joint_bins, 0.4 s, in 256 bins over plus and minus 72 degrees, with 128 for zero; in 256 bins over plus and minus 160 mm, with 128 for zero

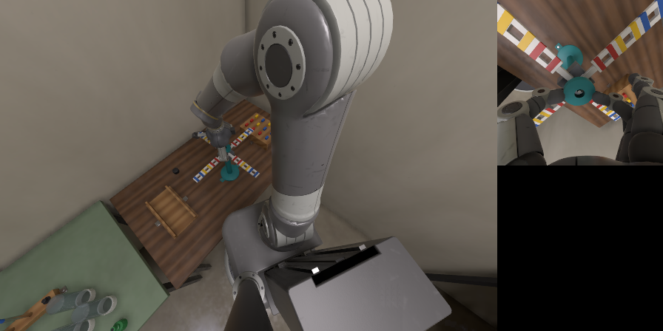R joints 9 8 25 130 -32 45 37, 469 68 246, 14 -12 -98, 94 -28 17, 44, tips 0 -37 160, 30 94 176, 0 31 160, -30 95 176. Torso joints 756. Base. Camera 2 133 868, 47 -18 -86, -36 -93 0

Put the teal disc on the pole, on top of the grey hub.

127 131 127 129 125 124 133 48 128 128 128 128 128 128 128 128 128 128 128 128 128 128 128 128
